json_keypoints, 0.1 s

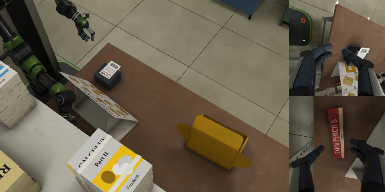R 638 -355 73, -1 1 -100, -29 96 1, 64, tips 0 -41 146, 12 40 147, -12 41 146. L 352 151 149, 34 0 -94, 93 17 34, 24, tips 0 21 145, 12 -20 147, -12 -20 146. Base. Camera 1485 -733 1730, -33 40 -85, 80 60 -3
{"right": {"points": [638.6, -356.4, 193.0, 650.2, -395.4, 72.5, 625.8, -314.6, 73.6], "thumb": [0.0, -41.0, 145.5], "index": [11.5, 40.4, 146.6], "middle": [-11.5, 40.7, 146.2]}, "left": {"points": [310.6, 151.1, 261.9, 372.0, 154.4, 156.6, 331.6, 146.9, 141.9], "thumb": [0.0, 21.1, 145.3], "index": [11.5, -19.8, 146.7], "middle": [-11.5, -19.7, 146.4]}, "base": [0.0, 0.0, 0.000]}

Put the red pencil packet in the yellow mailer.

{"right": {"points": [638.6, -355.9, 190.2, 650.4, -395.1, 69.6, 625.8, -313.9, 70.7], "thumb": [0.0, -40.7, 145.0], "index": [11.5, 40.1, 146.8], "middle": [-11.5, 41.1, 146.1]}, "left": {"points": [310.9, 151.1, 261.9, 372.4, 154.4, 156.6, 331.9, 146.8, 141.8], "thumb": [0.0, 20.7, 145.4], "index": [11.5, -19.6, 146.8], "middle": [-11.5, -20.1, 146.5]}}
